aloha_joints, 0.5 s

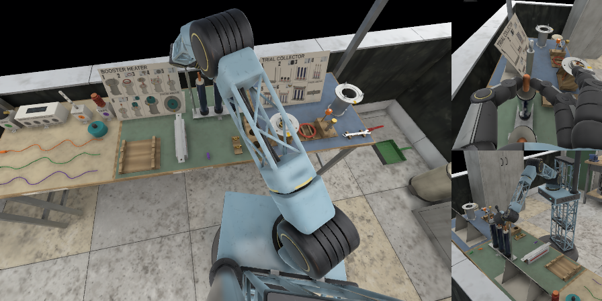R joints -38 57 -1 72 -58 85 -138, 799 272 1047, 30 -84 -45, -94 -34 -1, 11, tips 0 -19 175, 30 94 176, 0 15 178, -30 94 176. Torso joints 555. Camera 4 212 1687, 47 6 -88, 12 -99 0
[-0.664, 0.995, -0.016, 1.261, -1.009, 1.487, -2.403, 0.07, 0.000, -0.019, 0.175, 0.030, 0.094, 0.176, 0.000, 0.015, 0.178, -0.030, 0.094, 0.176, 0.555]

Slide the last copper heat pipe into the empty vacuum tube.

[-0.664, 0.997, -0.016, 1.261, -1.009, 1.484, -2.401, 0.14, 0.000, -0.025, 0.175, 0.030, 0.100, 0.174, 0.000, 0.020, 0.178, -0.030, 0.099, 0.173, 0.555]
